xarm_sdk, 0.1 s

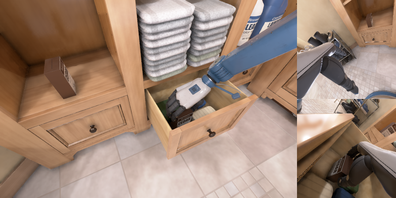R 444 -652 111, 16 0 -99, 68 72 11, 94, tips 21 9 177, 30 124 178, 6 125 178, -18 119 173, -39 122 155. L 412 -67 566, 0 0 -100, -100 0 0, 136, tips 21 15 175, 30 -148 177, 6 -149 178, -18 -150 173, -40 -147 146. Camera 429 -221 709, 27 -59 -76, -93 -37 -5
right.set_servo_cartesian([444.5, -652.4, 110.7, 173.7, 6.9, 136.0])
right.set_gripper_position(588)
right.move_thumb(21.4, 8.6, 176.8)
right.move_index(30.0, 123.9, 178.0)
right.move_middle(6.2, 124.5, 178.1)
right.move_ring(-17.6, 119.2, 172.7)
right.move_little(-39.3, 121.9, 155.1)
left.set_servo_cartesian([411.6, -66.6, 565.8, 179.9, 0.1, -90.0])
left.set_gripper_position(850)
left.move_thumb(21.3, 15.4, 175.3)
left.move_index(29.9, -148.5, 177.0)
left.move_middle(5.6, -149.0, 177.9)
left.move_ring(-17.8, -150.0, 172.6)
left.move_little(-39.9, -147.0, 145.9)

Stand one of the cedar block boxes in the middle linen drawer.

right.set_gripper_position(659)
right.move_thumb(21.4, 2.9, 176.7)
right.move_index(29.9, 129.1, 178.0)
right.move_middle(6.2, 129.7, 178.0)
right.move_ring(-17.6, 130.7, 172.6)
right.move_little(-39.2, 132.3, 153.1)
left.set_servo_cartesian([411.6, -66.6, 565.9, 179.9, 0.1, -90.0])
